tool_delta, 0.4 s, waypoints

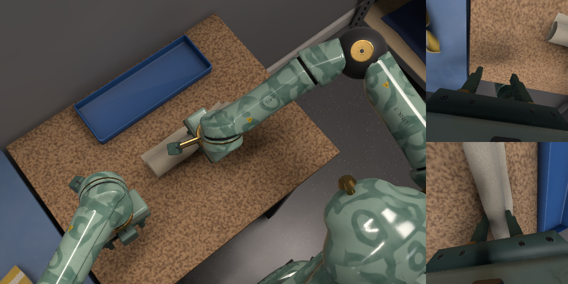R 32 1106 414, -19 95 26, -58 -33 75, 36. L -110 1005 179, 5 100 -6, 79 0 61, 61. Base. Camera 1138, 6 94 35, 100 -6 0

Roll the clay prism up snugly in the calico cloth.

R498507503563499500492 L500500500 B500500500
